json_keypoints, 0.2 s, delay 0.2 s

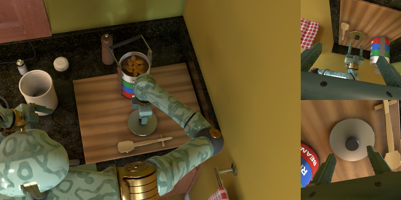R 405 -332 92, 0 0 -100, -100 6 0, 62. L 325 -1 256, 3 -71 -70, 100 4 1, 110. Base. Camera -253 -162 1489, 45 -13 -88, -18 -98 5
{"right": {"points": [404.6, -331.6, 212.2, 445.7, -333.9, 92.2, 363.4, -329.1, 92.2]}, "left": {"points": [321.2, 84.9, 340.6, 390.3, 2.2, 256.9, 260.4, -3.2, 255.8]}, "base": [0.0, 0.0, 0.000]}

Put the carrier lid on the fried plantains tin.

{"right": {"points": [400.1, -331.1, 197.8, 441.4, -333.5, 77.9, 359.1, -328.7, 77.8]}, "left": {"points": [321.3, 84.9, 340.5, 390.4, 2.2, 256.7, 260.5, -3.2, 255.8]}, "base": [0.1, 0.0, 0.000]}
